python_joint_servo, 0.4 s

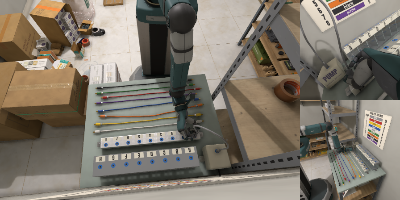R joints -13 78 93 -68 79, 694 186 49, 59 75 -30, 78 -62 0, 4, tips 18 34 106, 18 60 107, 7 44 71. Torso joints 707. Base. Camera 884 -10 827, -44 -3 -90, -1 100 -3
arm.servo_j([-0.230, 1.367, 1.621, -1.178, 1.385])
arm.gripper.move(0.004)
arm.move_thumb(0.018, 0.034, 0.106)
arm.move_index(0.018, 0.060, 0.107)
arm.move_middle(0.007, 0.044, 0.071)
torso.move(0.707)
base.move(0.000, 0.000, 0.000)

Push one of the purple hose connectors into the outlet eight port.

arm.servo_j([-0.233, 1.364, 1.624, -1.179, 1.386])
arm.gripper.move(0.008)
arm.move_thumb(0.018, 0.031, 0.107)
arm.move_index(0.018, 0.063, 0.108)
arm.move_middle(0.007, 0.043, 0.074)
